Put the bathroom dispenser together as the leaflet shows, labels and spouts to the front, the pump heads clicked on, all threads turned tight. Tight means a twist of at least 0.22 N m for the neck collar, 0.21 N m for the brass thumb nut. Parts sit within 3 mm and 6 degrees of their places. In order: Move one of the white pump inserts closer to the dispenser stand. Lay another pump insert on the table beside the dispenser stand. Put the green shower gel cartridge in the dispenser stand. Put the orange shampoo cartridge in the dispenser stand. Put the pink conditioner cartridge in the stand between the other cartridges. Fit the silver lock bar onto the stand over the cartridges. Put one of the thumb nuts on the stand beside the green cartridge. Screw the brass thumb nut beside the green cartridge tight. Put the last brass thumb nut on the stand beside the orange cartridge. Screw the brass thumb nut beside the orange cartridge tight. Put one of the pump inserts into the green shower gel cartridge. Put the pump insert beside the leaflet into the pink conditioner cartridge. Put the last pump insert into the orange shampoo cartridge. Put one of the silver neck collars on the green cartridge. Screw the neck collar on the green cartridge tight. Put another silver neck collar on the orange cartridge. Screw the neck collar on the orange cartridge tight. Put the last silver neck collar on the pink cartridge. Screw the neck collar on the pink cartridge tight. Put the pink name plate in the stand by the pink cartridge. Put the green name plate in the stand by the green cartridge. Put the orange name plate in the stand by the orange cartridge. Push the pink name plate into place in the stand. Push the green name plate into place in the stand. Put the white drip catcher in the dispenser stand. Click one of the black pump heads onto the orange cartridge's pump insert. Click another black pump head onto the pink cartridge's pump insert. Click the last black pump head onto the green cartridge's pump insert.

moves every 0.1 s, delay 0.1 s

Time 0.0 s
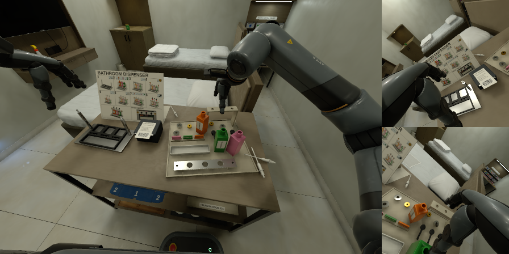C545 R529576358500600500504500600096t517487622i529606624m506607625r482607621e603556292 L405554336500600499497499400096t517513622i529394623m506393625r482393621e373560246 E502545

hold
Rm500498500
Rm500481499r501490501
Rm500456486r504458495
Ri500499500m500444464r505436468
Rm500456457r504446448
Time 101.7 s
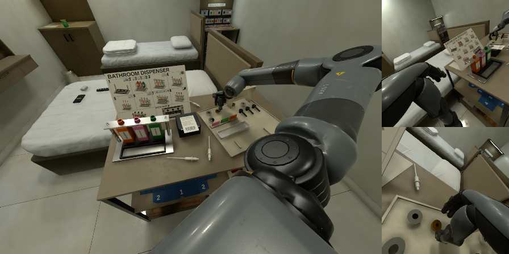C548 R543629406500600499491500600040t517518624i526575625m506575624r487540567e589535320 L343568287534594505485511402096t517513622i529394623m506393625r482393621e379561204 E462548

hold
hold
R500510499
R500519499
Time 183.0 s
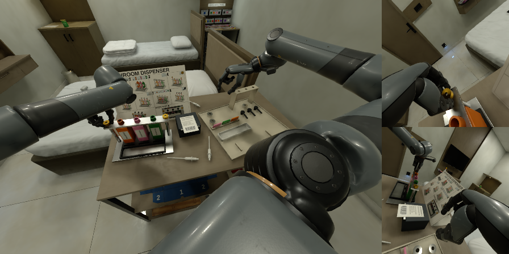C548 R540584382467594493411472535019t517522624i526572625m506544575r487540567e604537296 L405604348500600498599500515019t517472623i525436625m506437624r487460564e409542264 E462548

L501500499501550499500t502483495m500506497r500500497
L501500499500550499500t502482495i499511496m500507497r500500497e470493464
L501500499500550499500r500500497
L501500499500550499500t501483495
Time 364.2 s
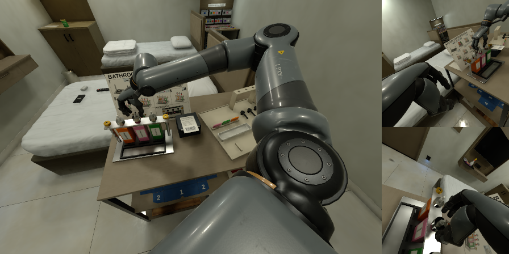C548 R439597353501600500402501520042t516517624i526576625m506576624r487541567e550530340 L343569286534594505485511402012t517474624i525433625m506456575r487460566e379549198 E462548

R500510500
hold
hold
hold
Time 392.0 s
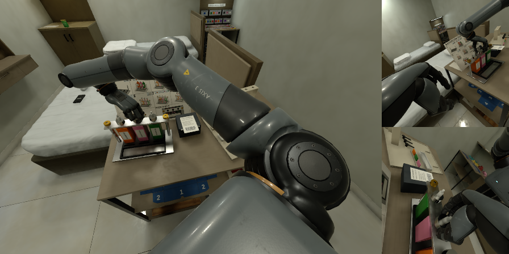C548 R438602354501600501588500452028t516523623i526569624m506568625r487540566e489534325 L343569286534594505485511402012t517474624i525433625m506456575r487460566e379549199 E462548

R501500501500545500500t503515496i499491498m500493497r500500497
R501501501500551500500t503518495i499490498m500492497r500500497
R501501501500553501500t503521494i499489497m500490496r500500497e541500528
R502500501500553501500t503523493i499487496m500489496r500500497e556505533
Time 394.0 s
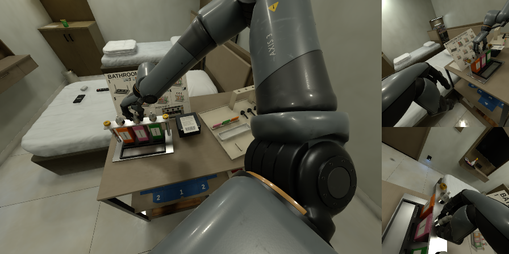C548 R439603354501600500402501522027t518525623i526569625m506567624r486543556e531502327 L343569286534594505485511402012t517474624i525433625m506456575r487460566e379549198 E462548

R501501498499525499500t503516496i499489497m500493497e524525520
R501500499500538500500t504519495i499488497m500492497e524537525
R501500500501546501500t504522493i499487496m500490496e507532519
R500500500501551501500t504525492i499485496m500489496
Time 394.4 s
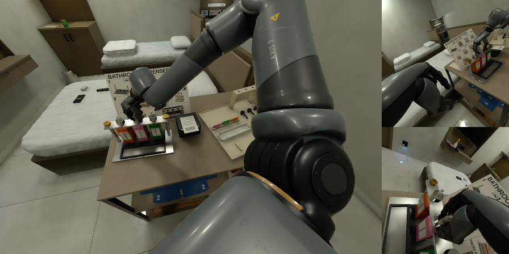C548 R439603353502600499417502556026t517525623i526569625m506567624r486543556e537510332 L343569286534594505485511402012t517474624i525433625m506456575r487460566e378549198 E462548

R498500499500553500500
R498499499500554500500m500490496
R499499500501549500500e456498491
R500499500501540500500
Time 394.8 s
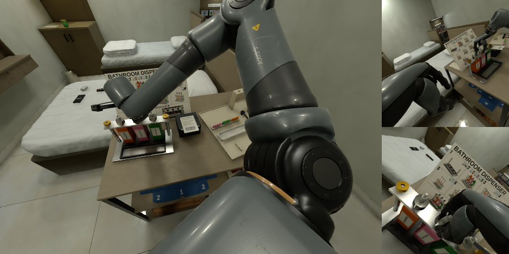C548 R439603354500600500481500598026t517525623i526569625m506566624r486543556e526513334 L343569286534594505485511402012t517474624i525433625m506456575r487460566e379549199 E462548

R500499499500527499500
R500500499500513499500
hold
hold
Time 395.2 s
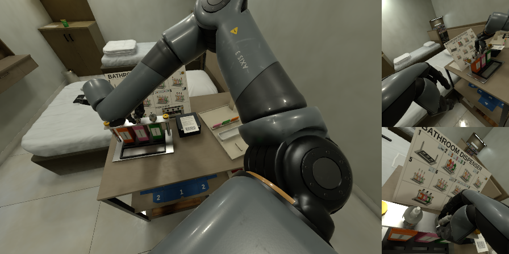C548 R439603354500600501522499597026t517525623i526569625m506567624r486543556e515514331 L343569286534594505485511402012t517474624i525433625m506456575r487460566e379549198 E462548

hold
R500500499499507500500
R499500499499515500500
R499500500500523500500t504521493i499487496m500492497
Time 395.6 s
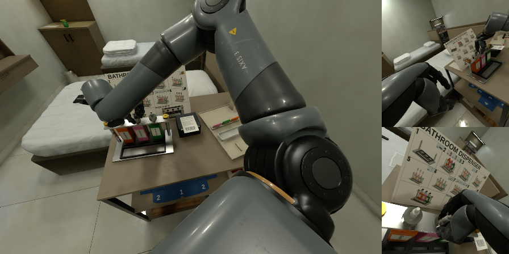C548 R438603354500600501527499596026t517525623i526569625m506567624r486543556e514514331 L343569286534594505485511402012t517474624i525433625m506456575r487460566e379549198 E462548

R499500500500527500500t504518495i499488497m500493498e478505493
R499500499500529500500t505520494i499487496m500492497
R500500499500530500500t506524493i499487496m500490496
R500500500500530499500t507525492i499486496m500489496
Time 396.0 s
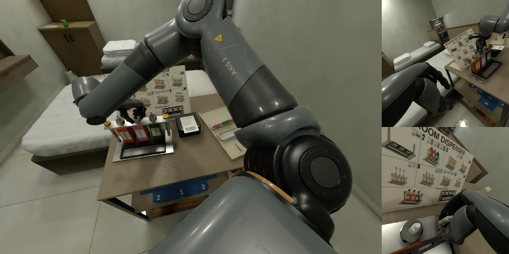C548 R438603354500600501561499579026t515525623i525568624m506568624r486543556e505517328 L343569286534594505485511402012t517474624i525433625m506456575r487460566e379549198 E462548

R500500500500530499500m500488496
R501500500500530500500i499488497e483510493
R501500499500530500500t510525493e480505488
R501499498500530500500e478502484
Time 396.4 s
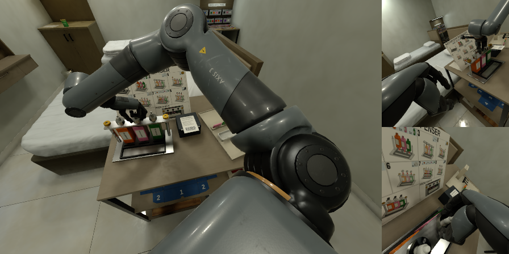C548 R438603354501600502589499545025t512525623i525566624m506569625r486543556e498522326 L343569286534594505485511402012t517474624i525433625m506456575r487460566e379549198 E462548

R501500498499529500500t513525492m500486495e480504485
R501500496499526500500e480502482
R501499494500520500500e480498479
R500499493500511500500t503524492i499492498m500481493e487498485
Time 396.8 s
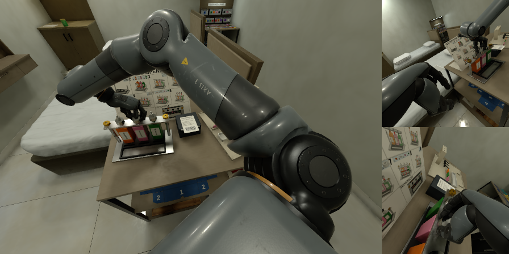C548 R438603355501600502600498505021t520528623i525562623m506570625r486543556e489523318 L343569286534594505485511402012t517474624i525433625m506456575r487460566e379549197 E462548

R499499492 L500499495
hold
R498499491t499523492i499492497m500483494
hold
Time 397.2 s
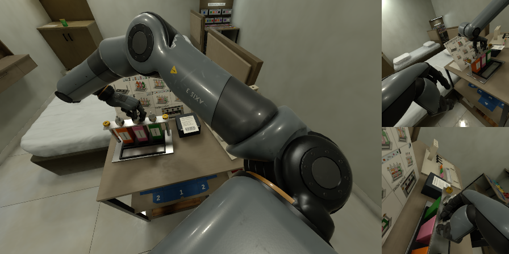C548 R438603355502600502600498496019t520529623i525560623m506570625r486543556e485523315 L343569286534594505485511402012t517474624i525433625m506456575r487460566e379549197 E462548

L499499496
Rt500518495i500494498m500486496
Rt500506499i500498500m500495499
Rt501500500i500501500m500501500
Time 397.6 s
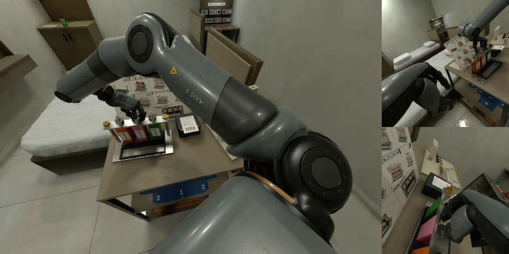C548 R438603355502600502600498496020t519529623i525560623m506570625r486543556e485523314 L342569286534594505485511402012t517474624i525433625m506456575r487460566e378549197 E462548

Rt501499500i500501500
R499500491t500498499i500501499m500501499
Rt499498499i500500499m500501499
R500500496t498495500i500504500m500505500r500499502 L501500500
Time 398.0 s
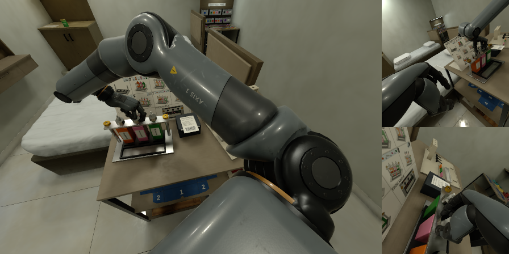C548 R438603355502600502600498495027t521526623i525566624m506572625r486543556e485523315 L342569286534594505485511402012t517474624i525433625m506456575r487460566e379549198 E462548

Rt497491501i501509500m500506500r500499505
Rt496490501i501510500m500503500r500499505 L500500499
Rt498494501i501509500r500499505
R501499500t499499500i500504500r500499505 L500499500
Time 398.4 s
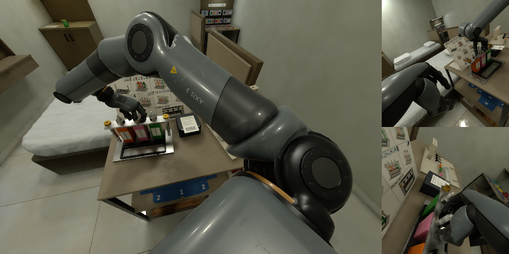C548 R438603354502600502600498495043t517517624i526576624m506577625r487542561e485523316 L343569286534594505485511402012t517474624i525433625m506456575r487460566e379549199 E462548

Ri500499500m500499500r500499505
R501500501 L501500501
hold
Rr500500501
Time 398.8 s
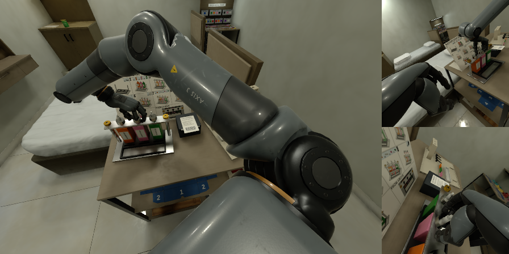C548 R438603354502600501600498495043t517517624i526577624m506576625r487540566e485522315 L343569287534594505485511402012t517474624i525433625m506456575r487460566e379549198 E462548

L500500499
R500498500
R500490500
R500481500 L500499500
R500477499
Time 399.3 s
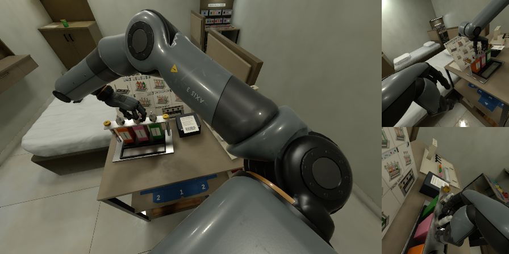C548 R438601354502600502600498495042t517517623i526576624m506576625r487540567e486522315 L343569286534594505485511402012t517474624i525433625m506456575r487460566e379549198 E462548

R501479499
R501488500
R500497500
hold
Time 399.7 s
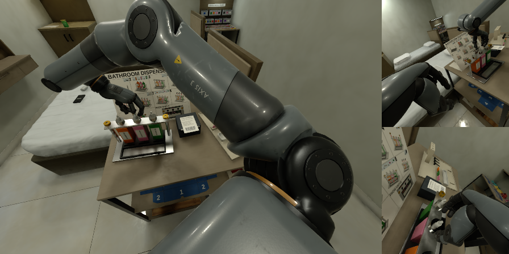C548 R438593354501600502600499495042t517517623i526576624m506576625r487540567e487518315 L342569286534594505485511402012t517474624i525433625m506456575r487460566e379549199 E462548

hold
hold
Rt499497501i500504502m500496498
Rt499488501i501514502m500483488
Rt500478500i502522501m500470469
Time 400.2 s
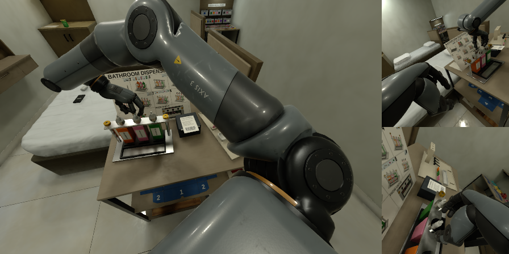C548 R438593354502600502600498495043t517517624i526577625m506576625r487540567e487518315 L343569286534594505485511402012t517474624i525433625m506456575r487460566e379549199 E462548

Rt500474498i502524498m500473459
Rt501480497m500484466
Rm500498482
Rm500499492
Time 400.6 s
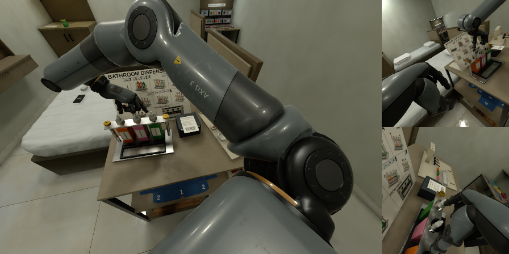C548 R438593354502600502600498495066t517491623i529602625m506544584r487540567e487518315 L343569286534594505485511402012t517474624i525433625m506456575r487460566e379549199 E462548

Rm500500495
hold
hold
hold
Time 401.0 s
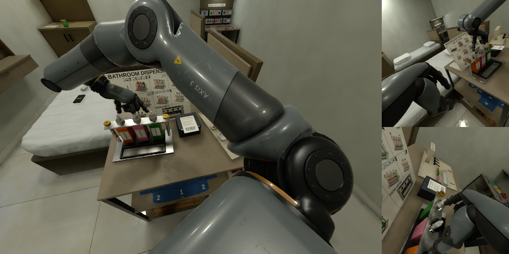C548 R438593354502600502600498495070t517487622i529603624m506544575r487540567e487518315 L343569286534594505485511402012t517474624i525433625m506456575r487460566e379549199 E462548

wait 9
R510493502500497500500t500509502i500498501
R521486505501492500500t499515502i499492501
R533481508502487500500t500518502i499489501e530463499
R543480509502484500500t500513501i499489500e538459497
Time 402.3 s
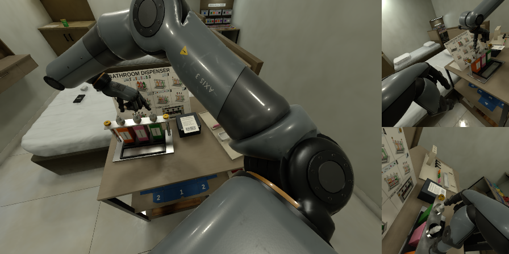C548 R443590355502600502600498501062t517494623i528600625m506544575r487540567e492513315 L343569286534594505485511402012t517474624i525433625m506456575r487460566e379549198 E462548

R549480510502482499500t500511500i499491499e546460498
R551482510502481499500t500512499i499491499e550465497
R553489511502481498500t500512500i499490500e556475502
R554497511502481498500t500511500i499488500e565490513
